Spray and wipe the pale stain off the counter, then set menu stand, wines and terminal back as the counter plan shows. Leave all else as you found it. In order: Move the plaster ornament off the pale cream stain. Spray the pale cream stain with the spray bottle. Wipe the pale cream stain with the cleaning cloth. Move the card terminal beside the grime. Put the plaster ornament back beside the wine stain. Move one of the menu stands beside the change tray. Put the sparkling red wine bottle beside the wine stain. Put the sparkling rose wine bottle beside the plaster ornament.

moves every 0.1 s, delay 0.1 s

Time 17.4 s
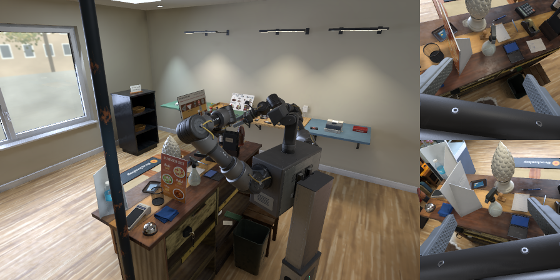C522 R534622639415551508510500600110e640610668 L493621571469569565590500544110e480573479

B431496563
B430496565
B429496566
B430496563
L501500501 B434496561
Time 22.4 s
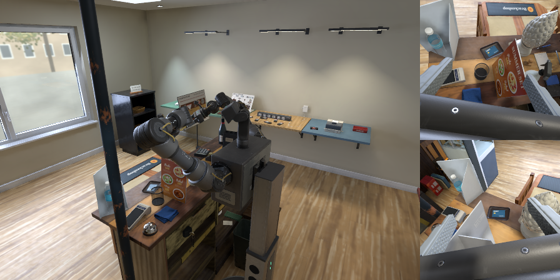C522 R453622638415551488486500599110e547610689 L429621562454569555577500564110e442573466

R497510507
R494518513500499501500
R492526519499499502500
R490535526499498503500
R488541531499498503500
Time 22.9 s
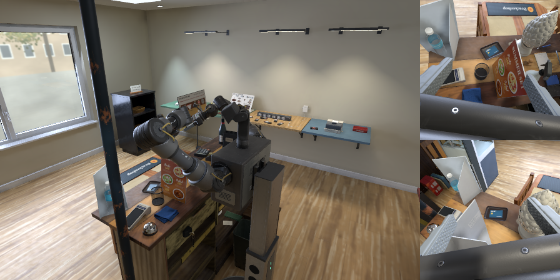C522 R450630643414550486485500599110e548616692 L429621562454569555577500564110e442573466

R489544533499497504500
R490544532498497505500
R493544532498496506500
R495543532498495507500
R496544533498495508500
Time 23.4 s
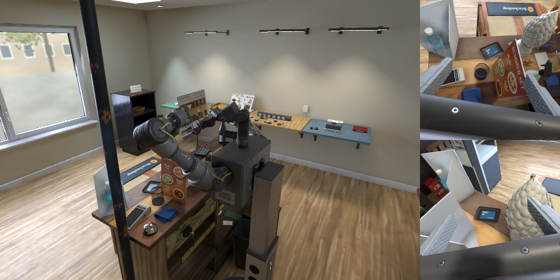C522 R445651659412543480479501598110e557639698 L429621562454570555577500564110e442573466

R496544534497495508500e524535500
R496544534497495507500
R496543532498495507500
R495545529498495507500
R495546526498495508500
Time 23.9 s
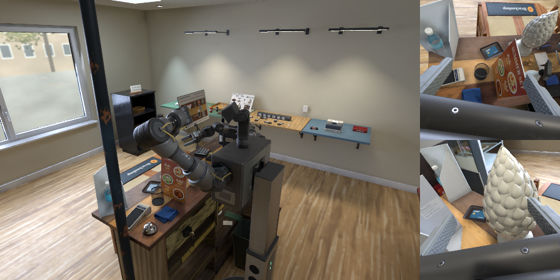C522 R443673675410531471470502595110e568656698 L429621562454569555577500564110e442573466

R495548521497495508500
R495550516497495508500
R495552512497495508500
R494553509498495508500
R494553507498495508500
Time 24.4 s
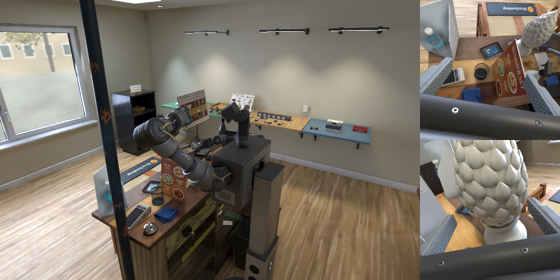C522 R440697684410518461461502592110e566671694 L429621562454569555577500564110e442573466

R495552507497495508500
R496548506497495507500
R496540505498496506500
R497528503499498505500
R498519502499499503500
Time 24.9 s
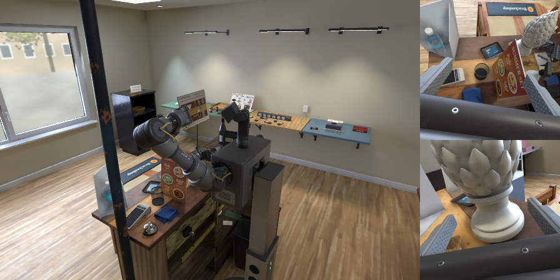C522 R438720687412505453453500588110e554686687 L429621562454570555577500564110e442573466

R499508501
hold
hold
R496500498
R491500496
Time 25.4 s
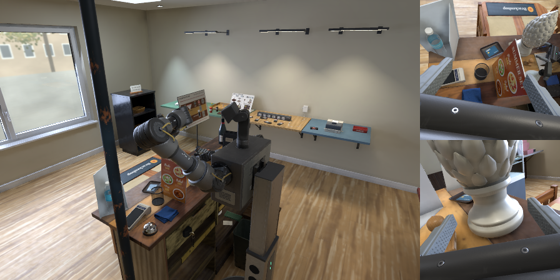C522 R437723687412503453453500588110e550689684 L429621562454569555577500564110e442573466

R483500491
R477501487
R472501484
R470501483
R470501483
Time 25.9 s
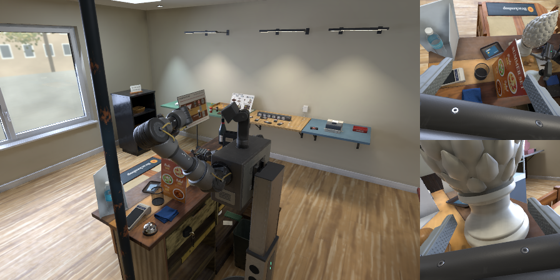C522 R427724682412503453453500588110e543690682 L429621562454569555577500564110e442573466

R473501485
R477501487
R481500490
R487500493
R491500495
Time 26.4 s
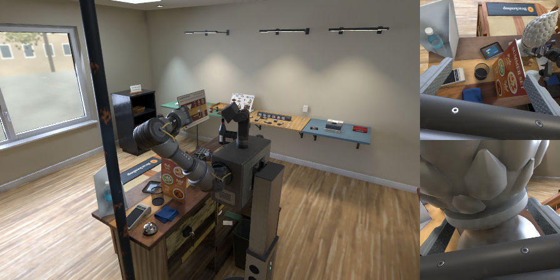C522 R416724675412503453453500588110e531691676 L429621562454569555577500564110e442573466

hold
hold
hold
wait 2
R500500500500500500460
R500500500500500500460
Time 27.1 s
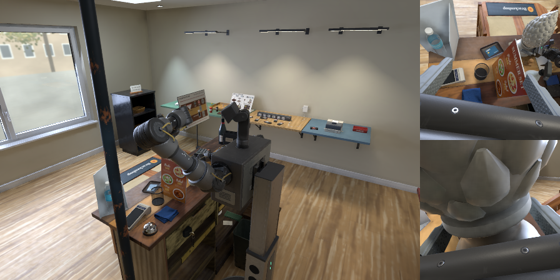C522 R414724674412504453453500588110e529691675 L429621562454569555577500564110e442573466

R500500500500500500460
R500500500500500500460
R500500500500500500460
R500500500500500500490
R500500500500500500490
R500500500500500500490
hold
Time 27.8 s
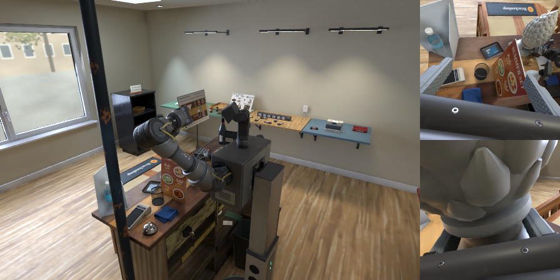C522 R414724674412504453453500588079e529691675 L429621562454569555577500564110e442573466

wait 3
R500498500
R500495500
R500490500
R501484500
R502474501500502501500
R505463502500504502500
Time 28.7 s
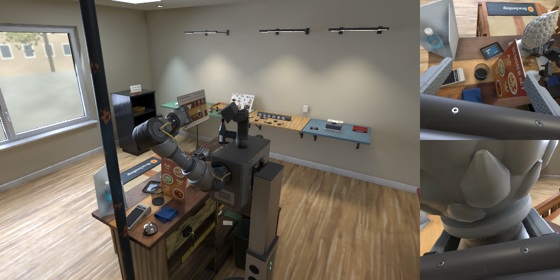C522 R414724674412505453453501588079e530690676 L428622563454570555577500564110e442574466

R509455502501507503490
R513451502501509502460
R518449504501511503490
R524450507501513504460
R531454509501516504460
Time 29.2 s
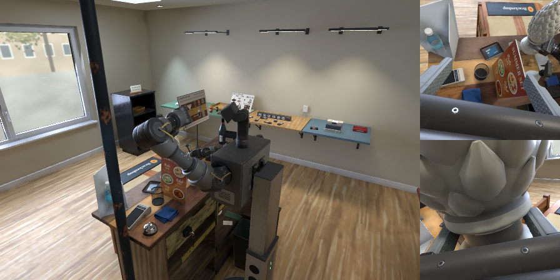C522 R419706677406506466466500594080e544686684 L428621563454570555577500564110e442573466

R538460511500519503490
R544466511500519504490
R548470512500519504490
R552474512501519504490
R554480512501519504490
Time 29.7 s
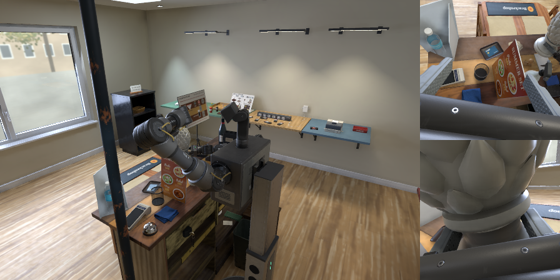C522 R438693684400504498498500600079e569684690 L428621563454570555577500564110e442573466

R556486513501518504500
R557493513501517502500
R557495514501516502500
R556499514501515502500
R555503514501513502500
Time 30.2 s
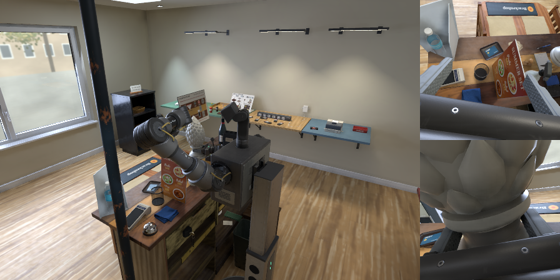C522 R466690692404502529529499596079e592681688 L428621563454570555577500564110e442573466

R556505515501513502500
R556508515501512502500
R556510515501512501500
R556511514502511501500
R556511514502511501500
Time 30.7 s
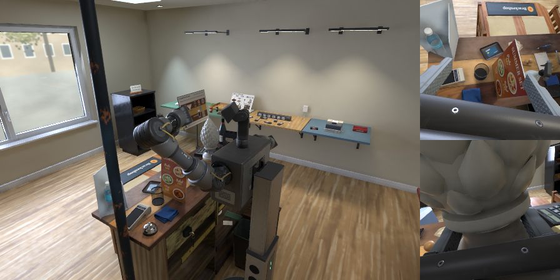C522 R493696701413500549549500587079e609676685 L429621563454570555577500564110e442573466

R553513513502511501500e516489495
R550515513501510501500e511493495
R542518510501508501500e508500494
R536520509502507500500e507504494
R527520506502505499500
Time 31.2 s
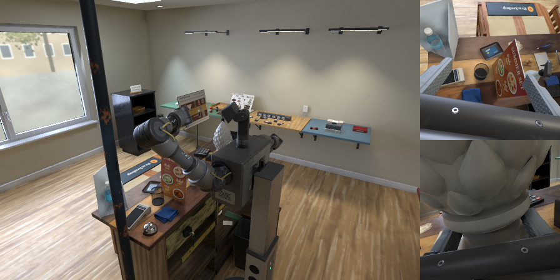C522 R517706708422499562562501578079e617671682 L429621563454570555577500564110e442573466

R521519504502504500500
R513516501e504514491
R507514499502502500500
R503509498
R500503497
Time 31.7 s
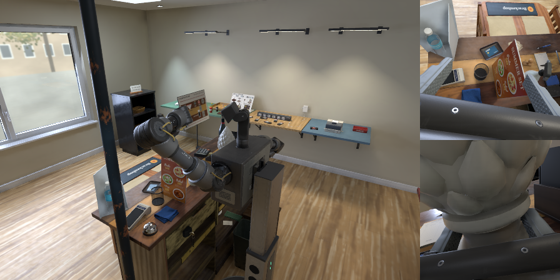C522 R525717711425499567567500575079e619677678 L429621563454570555577500564110e442573466

R500498498
hold
hold
R500494497
hold
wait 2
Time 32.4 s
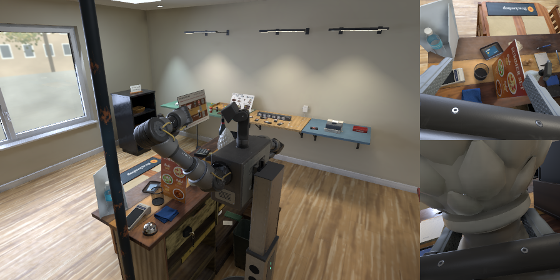C522 R525719711425499567567499575079e619679677 L429621563454570555577500564110e442573466

R500492496
R501491495
hold
hold
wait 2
R499496500
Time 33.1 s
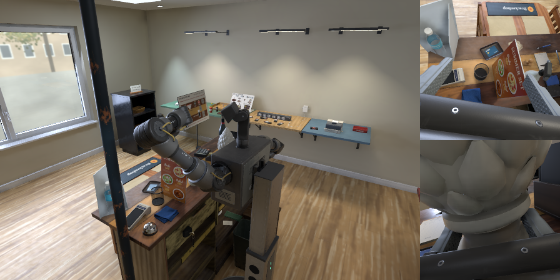C522 R525718710425499567567499575079e619679677 L429621563454570555577500564110e442573466

R499497502500500501500
R499498505
R500499506
R500501505501500500500
R501502502
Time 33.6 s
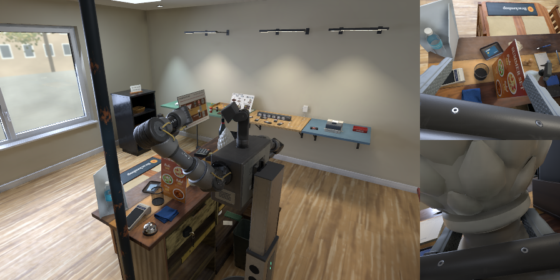C522 R525720713425500567567500575079e619679678 L429621563454570555577500564110e442573466

R502502499
R502502497
R502501496
R501498497
R501498497500500500500
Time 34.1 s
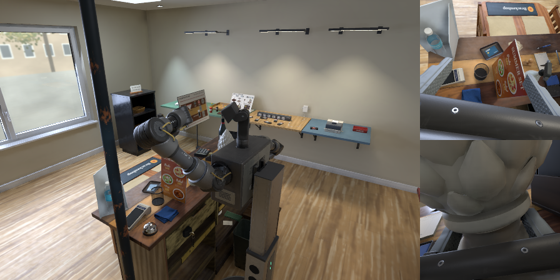C522 R525723713425499567567500575079e619681677 L429621563454570555577500564110e442573466

hold
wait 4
R500497498
R500498498
hold
hold
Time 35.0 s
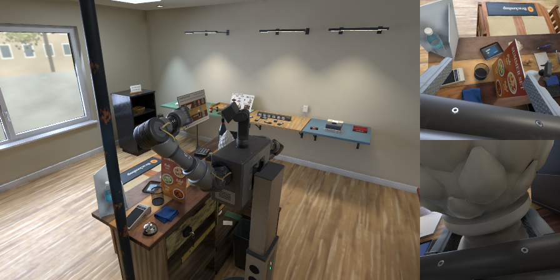C522 R526724713425500567567500575079e619681677 L429621563454570555577500564110e442573466

R500499498
hold
hold
R500496499
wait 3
R500499499500500500527
hold
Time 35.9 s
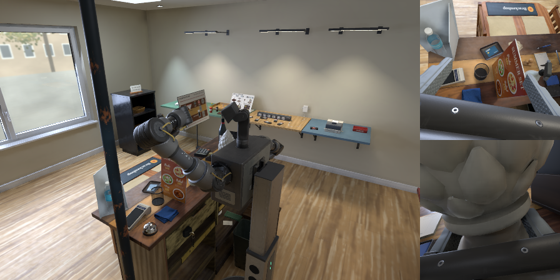C522 R526724713425500567567500575079e619681677 L429621563454570555577500564110e442573466

hold
hold
hold
hold
hold
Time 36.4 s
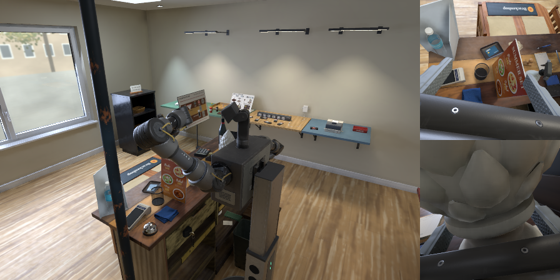C522 R525723713425500567567500575106e619681677 L429621562454569555577500564110e442573466

hold
hold
hold
hold
R500500500
hold
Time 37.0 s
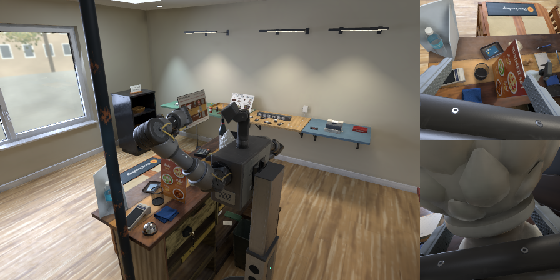C522 R526724713425500567567500575106e619681677 L429621562454569555577500564110e442573466

R500500500
R500501501
hold
R500501501
hold
hold
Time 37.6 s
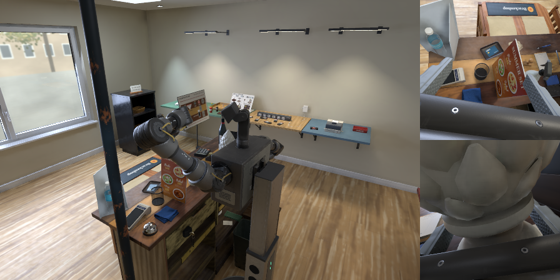C522 R526724713425500567567500575106e619681677 L429621562454569555577500564110e442573466

hold
R504501496
R508502492
R516502485e511499493
R523500479e517499488
R530498472e524498483
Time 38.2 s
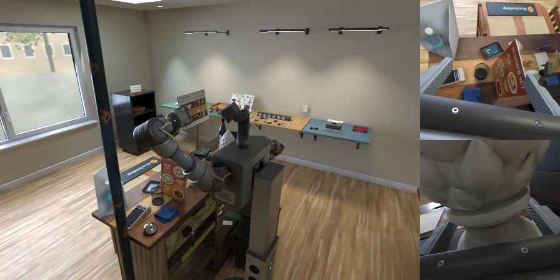C522 R528725711425500566566500575106e620681676 L429621562454570555577500564110e442573466

R533498469e527497480
R531498470e526498478
R524499472e523501478
R511500472e519509475
R499502469500499500500e517516471
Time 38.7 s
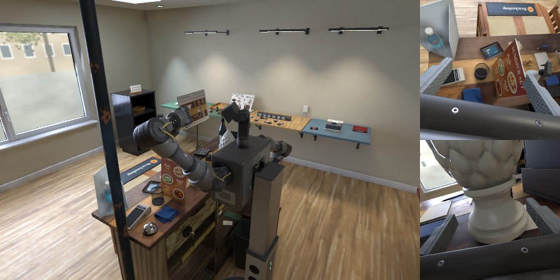C522 R543724697425500566566500575106e632680667 L429621562454569555577500564110e442573466

R488502463500498499500e517522463
R482502458500497498478e513525462
R480500460500495497500
R480498466500491495500
R481495476500487492500
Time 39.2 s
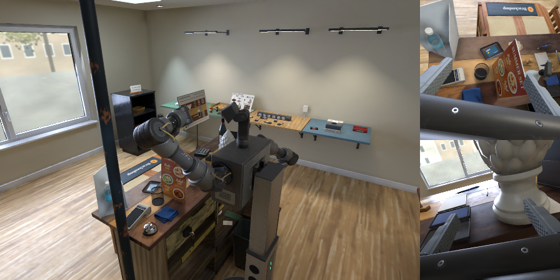C522 R538725679423502564564499577092e639690651 L429621562454569555577500564110e442573466

R482493485500485490500
R484492490499483488500
R485491491499482488500
R486491490499482488500
R486491490500483488500
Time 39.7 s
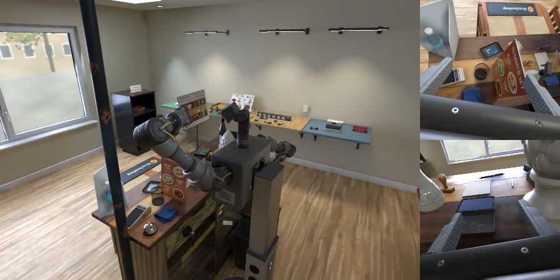C522 R530722671411516543542490590084e636676665 L429621563454569555577500564110e442573466

R487491490500483488500
R487490491499483488500
R487490491499482488500
R487490491499483488500
R487490491499483488500
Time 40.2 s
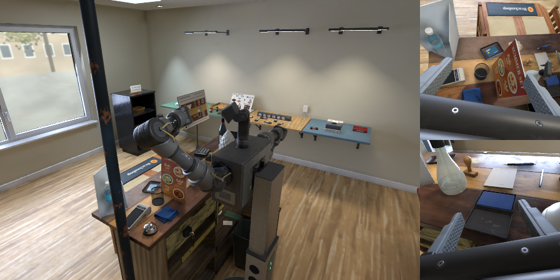C522 R524717666408535517512486598084e622651683 L429621562454569555577500564110e442573466

R487490490499483488500
R482489490500483488500
R475487492500484489500e447448510
R465485493499484489500e437447507
R457483493499485489500e427447501
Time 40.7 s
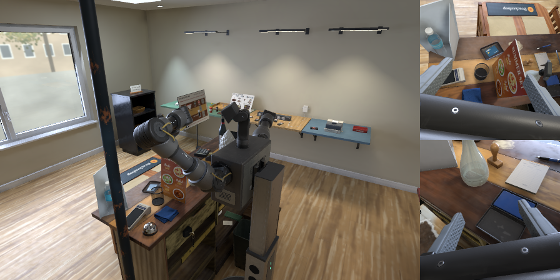C522 R515712662415553491482487597084e600624692 L429621562454569555577500564110e442573466

R450481493499485490500e422448494
R448482493500485490500e434457488
R446481493500485490500e450468487
R447480494500486490500e462478488
R453481495499488491500e469487491
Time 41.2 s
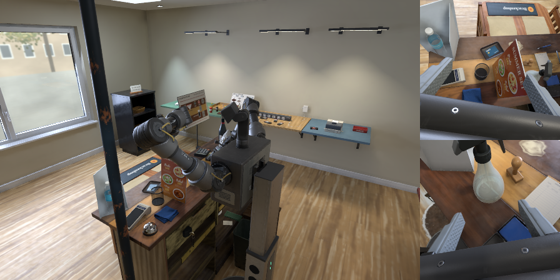C522 R492704658431566470455493589084e567602689 L428621562454570555577500564110e442573466

R460484496499490493500e474495494
R471488497500493495500e481498496
R481492498500495497500e487499497
R491496499e494500499
Re498501500
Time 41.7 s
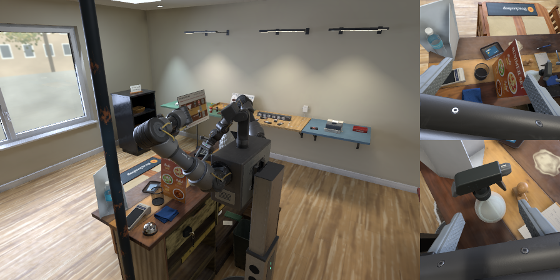C522 R474697656444573460442500581084e556598686 L429621562454570555577500564110e442573466

hold
R501500501500500500500
hold
hold
R503496497500500501500e509501502
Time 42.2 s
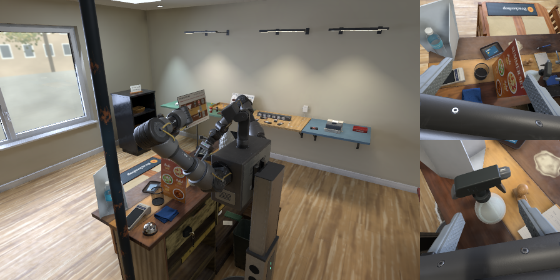C522 R473696656445573460441500581084e555598686 L429621562454569555577500564110e442573466

R508491494499500502500e520503505
R517482490498500503500e535503506
R526474486496500505500e546501504
R533466482495499507500
R537462479495499507500
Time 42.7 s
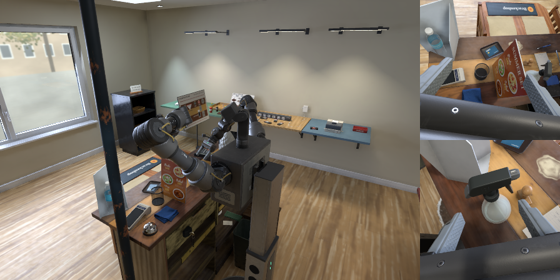C522 R479690653442570458441500581084e567599688 L428621562454570555577500564110e442573466

R538459478495500507500
R538460478494500507500
R535464479494499507500
R530469482495499506500e554515488
R522477487496499504500e537508488
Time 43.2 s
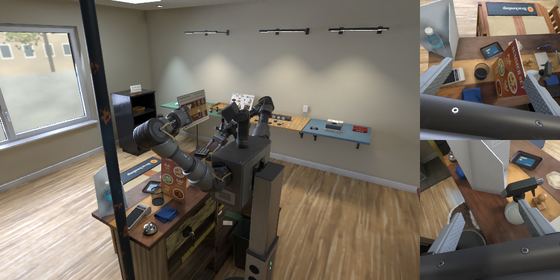C522 R497672643434558452441500581084e599602685 L429621562454569555577500564110e442573466

R513485492497500503500e523502490
R505493495e510500495
hold
R500500500
hold
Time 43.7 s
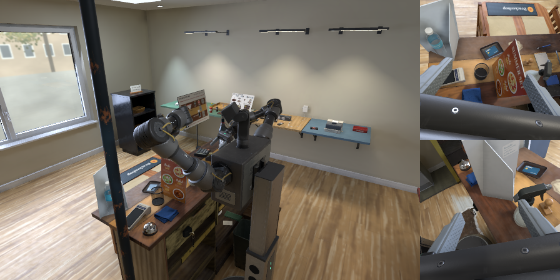C522 R503665639432553450441500580084e610604681 L429621562454569555577500564110e442573466

hold
hold
R500500501
R500500502500501500500
R500500505500502500500
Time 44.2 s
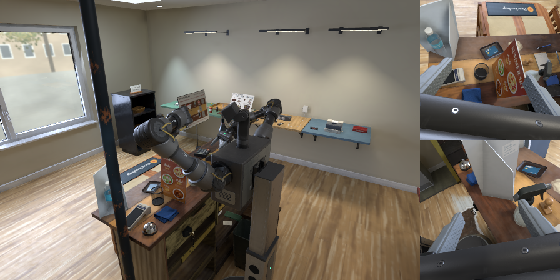C522 R503665639432553450441500580084e610604681 L429621562454569555577500564110e442573466

R501499507500503501500
R502499509499504501500
R503499511499504502500
R503500513499505502500
R503500513498505502500e515515498
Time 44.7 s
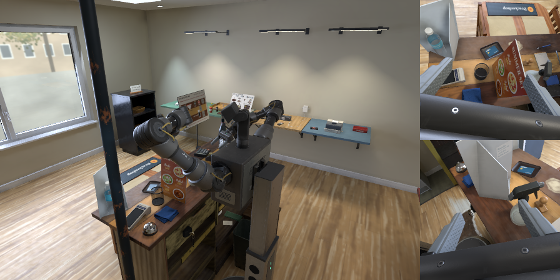C522 R504665643429551452445500583084e614607680 L429621562454569555577500564110e442573466

R503501513498506502500e515517498
R502501513497506502500e515521499
R502502513497505502500e513523500
R502503512496505502500e512524500
R500503511496505502500e510525501
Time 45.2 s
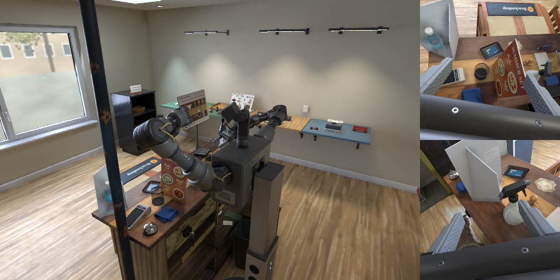C522 R505665649423547457453502588084e621616680 L429621562454569555577500564110e442573466

R499505509495504502500e508527502
R497506506495503502500e505529504
R495506504495502502500e501528505
R493506502495501502500e499530507
R491507500495500502500e494529508
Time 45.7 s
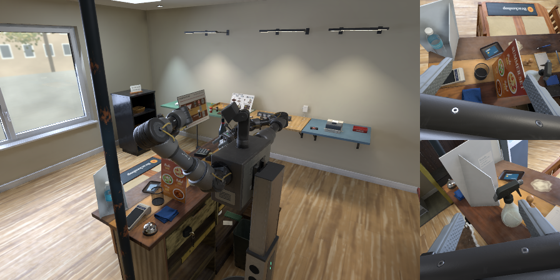C522 R504667653419541459458507590084e625629681 L429621562454569555577500564110e442573466

R489507496496499501500e490527510
R488509494497498500500e486523511
R486508492497496500500
R485507490498495499500
R485507488499495498500e477516514
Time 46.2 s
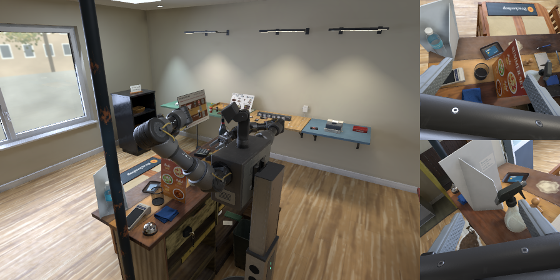C522 R499671651419536454455513588084e619641686 L429621562454569555577500564110e442573466

R485507487500495497500e475509513 Le499499500
R485507488501494497500e474503513
R485507488503493496500e472498514
R486506488504493496500e471494513
R488507490505494495500e474490511
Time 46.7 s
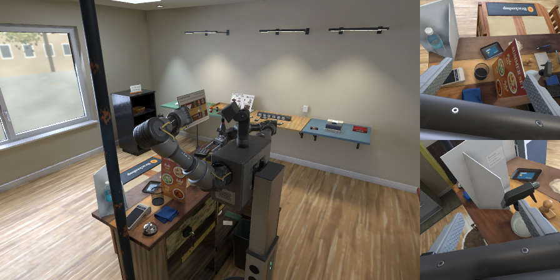C522 R492674646426540446447515584084e607646692 L429621562454569555577500564110e442573466

R490506492506495495500e475488509
R492506494507495495500e476484507
R493505496507495495500e476481505
R494506499508496494500e478479505
R496505501508497494500e482477503
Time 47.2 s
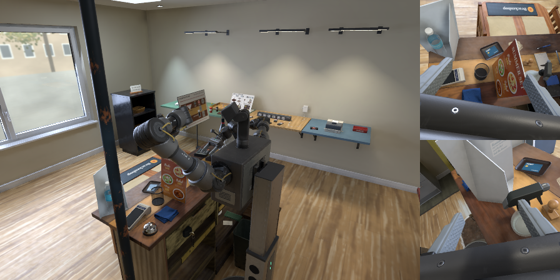C522 R487678642435551444441511580084e594639696 L429621562454569555577500564110e442573466

R497504504508498495500e485478501
R498503505508498495500e486477500
R499503506508499495500e488480500
R500502507508499495500e490478499
R501502508507500496500e493481498
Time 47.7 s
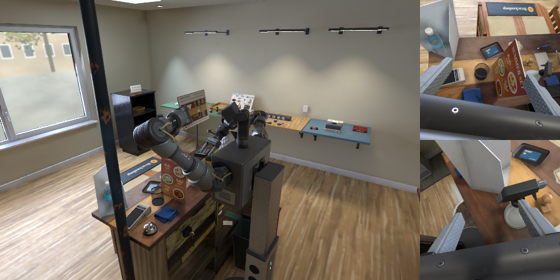C522 R485680644442564450438506578084e587628696 L429621562454569555577500564110e442573466

R501501508506500497500e494483497
R501501508506500497500e496486498
R501500506505500498500e495488497
R500499505503501498500
R500500503502501499500
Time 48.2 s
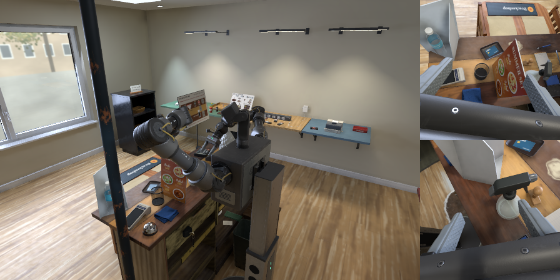C522 R486680647446572456438501579084e584621695 L429621562454569555577500564110e442574466

R500500502
hold
hold
R497504502
R492509505
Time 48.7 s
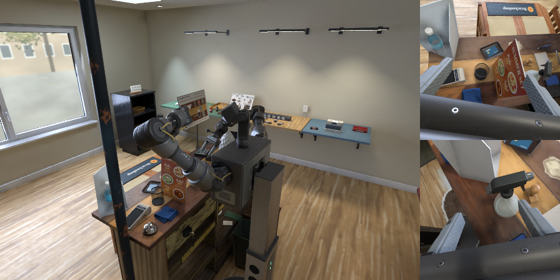C522 R486680648446573458439500579084e584620695 L429621562454569555577500564110e442573466

R485519509
R478527513
R471533512e468506504
R468536509e462508503
R470535500501500500500
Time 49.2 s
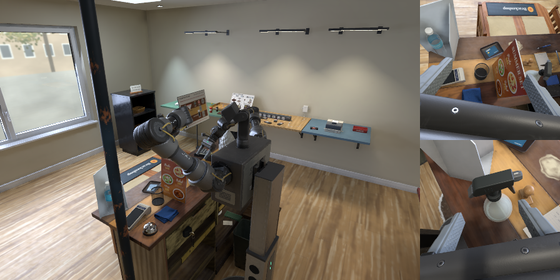C522 R476692653446573458439500579084e575622696 L429621562454569555577500564110e442573466

R473533493
R476527487500500500500
R479524486
R483519487
R486516489
